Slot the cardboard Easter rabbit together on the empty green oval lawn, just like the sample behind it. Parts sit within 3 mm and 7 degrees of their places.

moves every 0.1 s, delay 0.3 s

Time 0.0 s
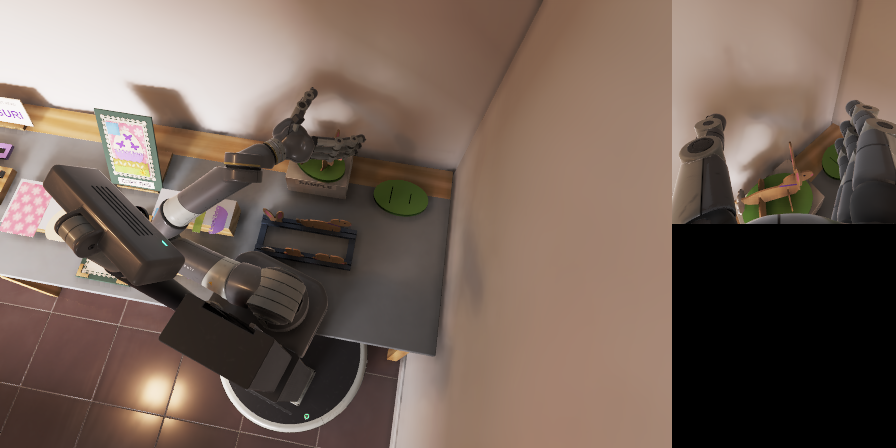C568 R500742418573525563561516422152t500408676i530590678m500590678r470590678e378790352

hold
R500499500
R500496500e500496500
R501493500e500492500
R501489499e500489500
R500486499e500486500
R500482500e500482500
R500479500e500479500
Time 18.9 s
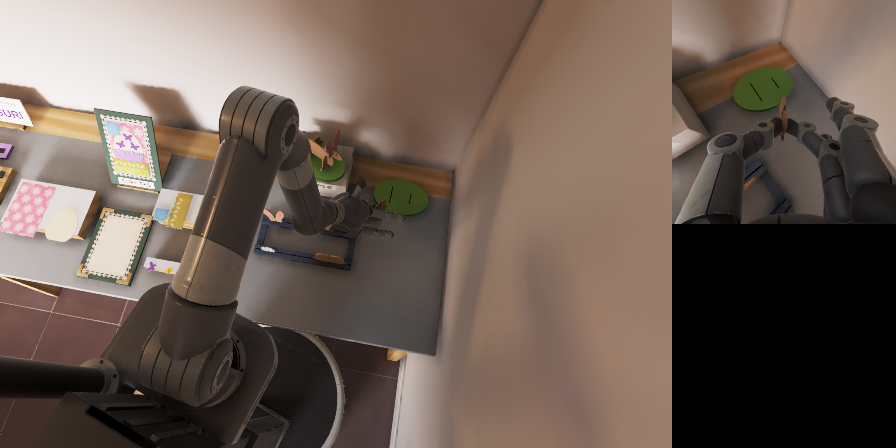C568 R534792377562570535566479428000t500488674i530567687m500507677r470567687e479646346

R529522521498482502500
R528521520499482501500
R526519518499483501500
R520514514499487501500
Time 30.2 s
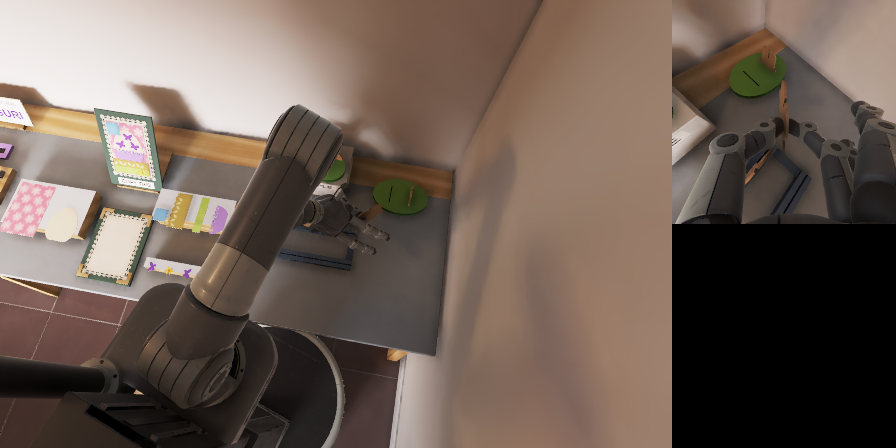C568 R521793373567570524550480416000t500489675i530596676m500509677r470595676e493648339

R520508517498482501500
R519510518498482502500
R519512519498482502500
R518515519498482501500
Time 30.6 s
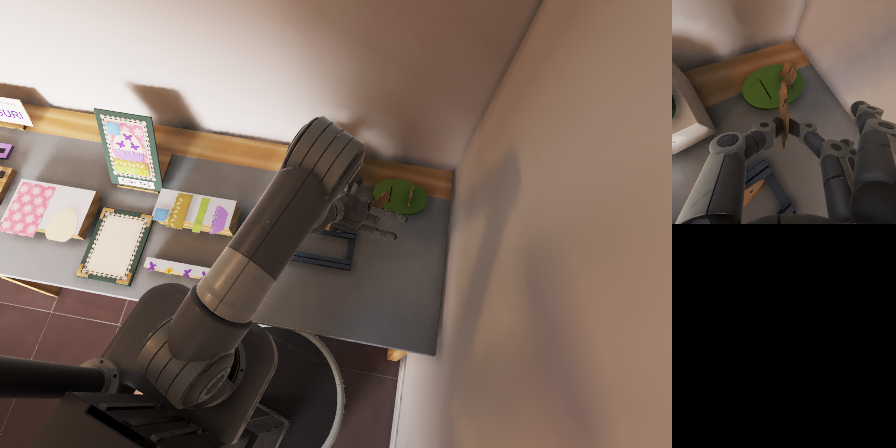C568 R530795381558572538571478433000t500489675i530596676m500509677r470595676e500649334

R517517519498483501500
R515518519498483502500
R513515516499486501500
R509511510499491501500
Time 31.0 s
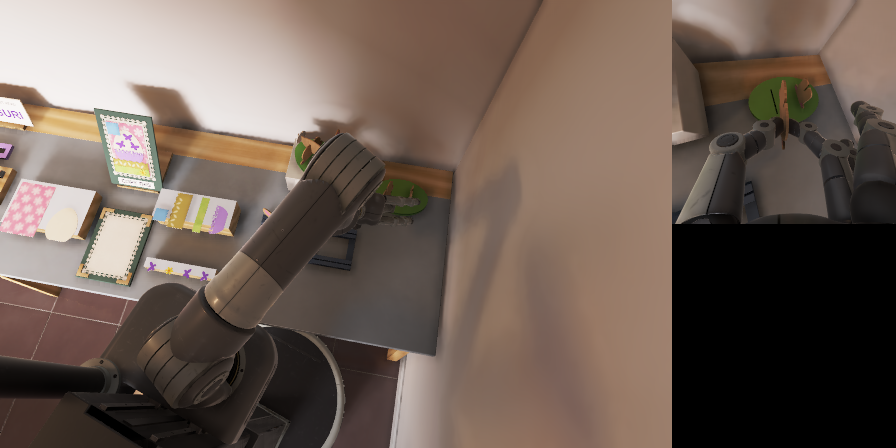C568 R538801389546574549586476456000t500489675i530596676m500509677r470595676e508655330

R504506505500495501500
R501502502
hold
hold
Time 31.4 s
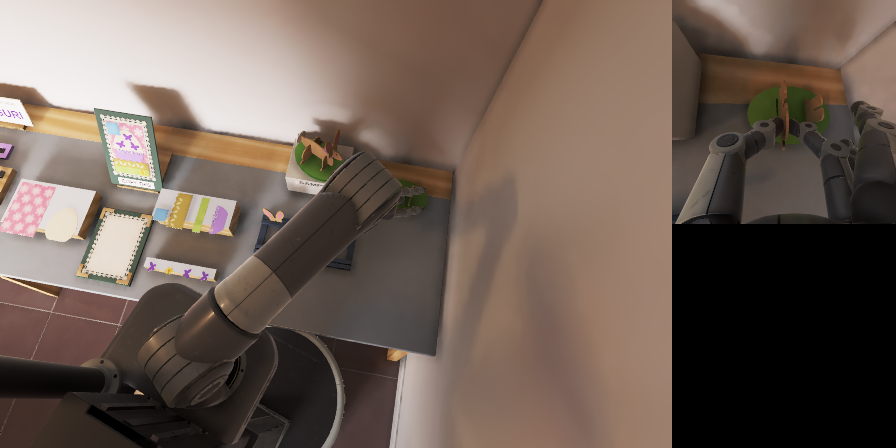C568 R542806395536576554593476472000t500489675i530596676m500509677r470595676e512660327

R500502501
R500503502
R500504502501501500500
R500504502
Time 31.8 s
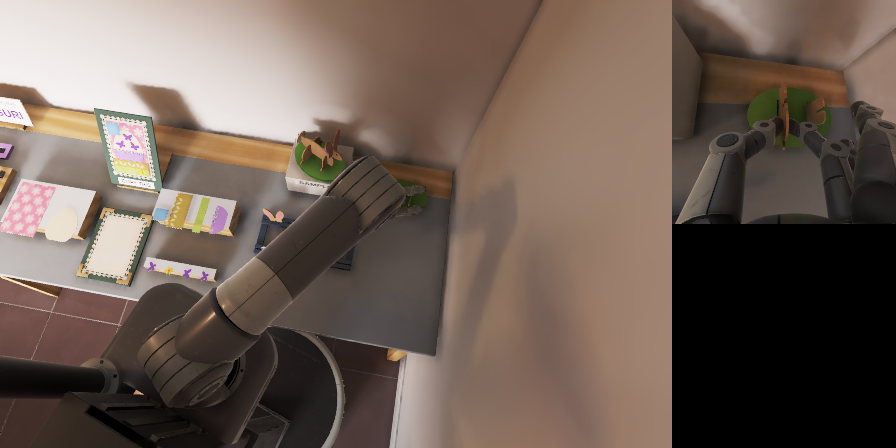C568 R542807396535576555593477473000t500489675i530596676m500509677r470595676e513661326

R500504501
R500504501
R500503501
R499501501
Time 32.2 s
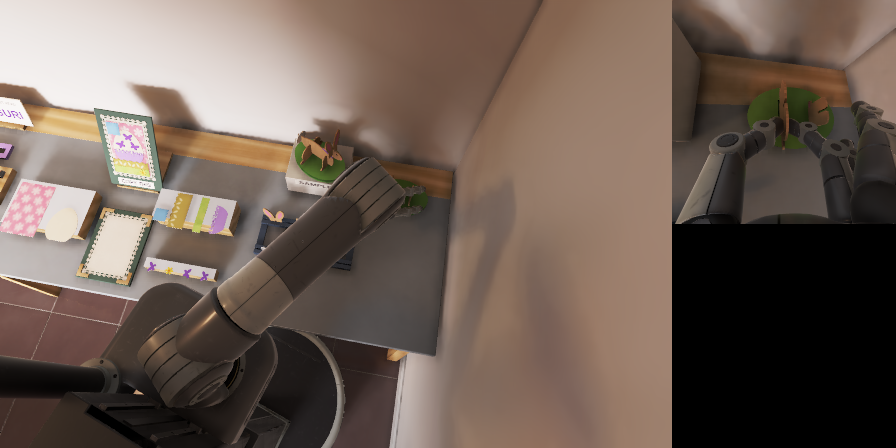C568 R543809396535575556593477472000t500489675i530596676m500509677r470595676e514663327

R498500502
R498500503
R500500502500500502500
R501500502501500504500
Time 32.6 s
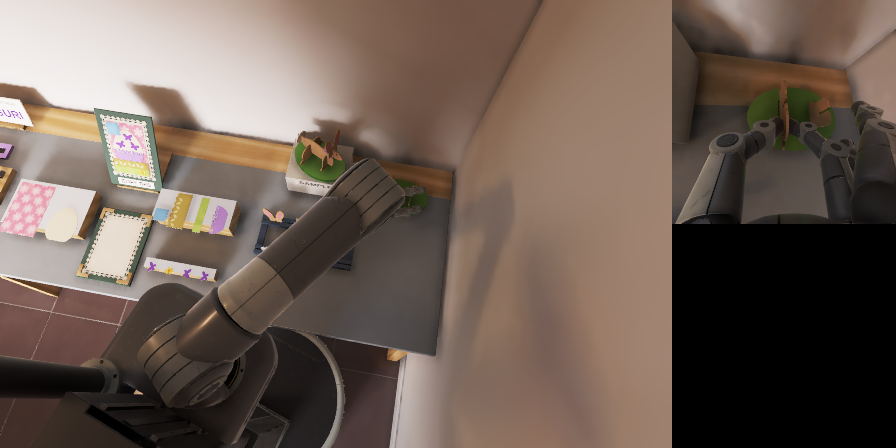C568 R542810397535575556593477472000t500490675i530596676m500509677r470595676e514664327

R502500502502500506500
R503500501502500507500
R503501501502500507500
R504501500504500506500
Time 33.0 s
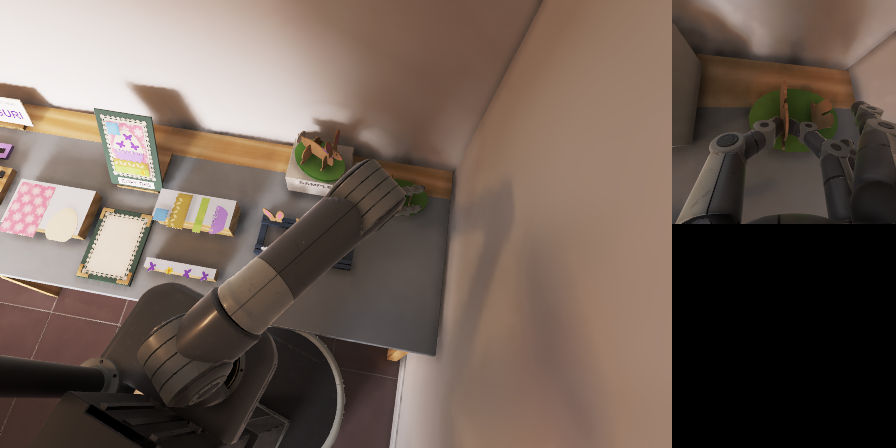C568 R542810398532576556594481472000t500489675i530596676m500509677r470595676e516665324

R503502498506500503500
R501504496507500500500
R499505496509500498500
R499506495510500498500
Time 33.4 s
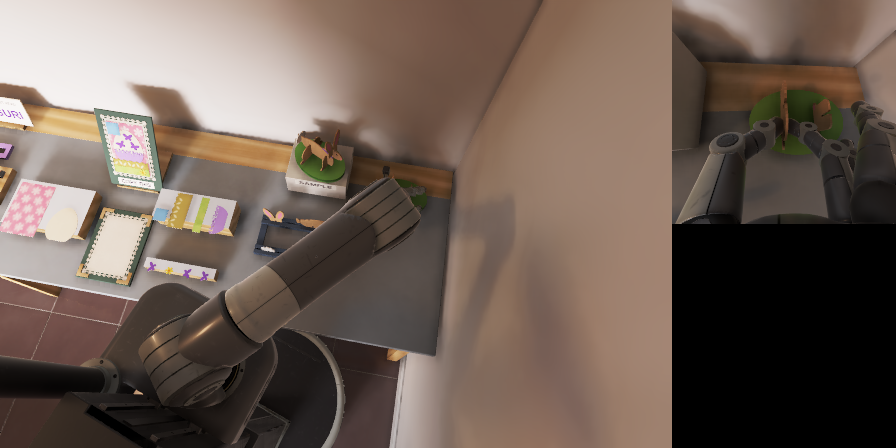C568 R544810398526576560595491470000t500489675i530596676m500509677r470595676e523668316

R500505496
R500505498502500499500
R499504500501500499500
R499504500
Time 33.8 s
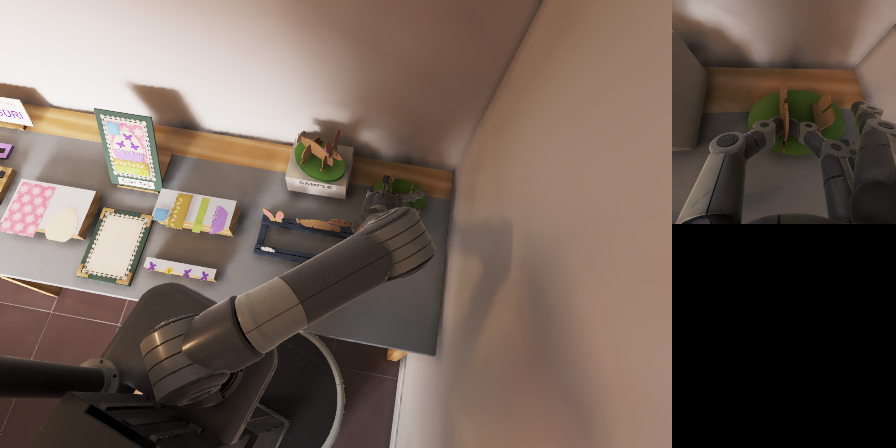C568 R543812397527569567595492469000t500489675i530596676m500509677r470595676e528675309

hold
hold
R500500500
hold
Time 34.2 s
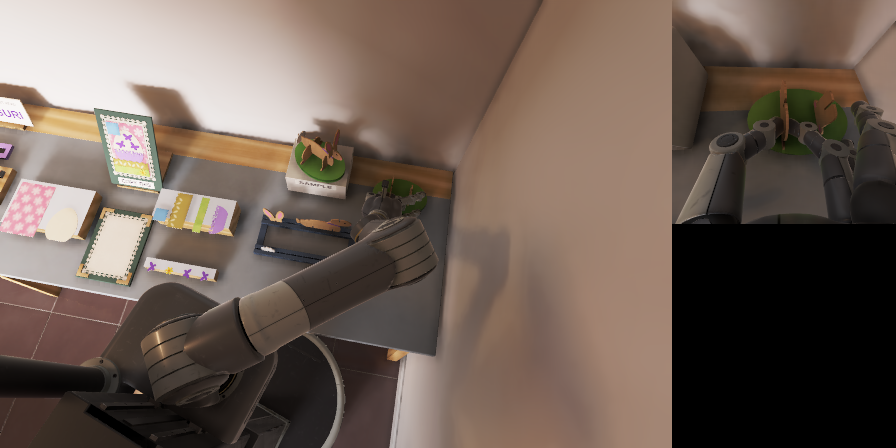C568 R543814397528567569595492469000t500489675i530596676m500509677r470595676e529678307

Rt500518491i500499500m500472485
Rt500506498m500490496
R500499500t500499500i500501500m500501500
Rt500498500i500501500m500502500
Rt500497499m500502499
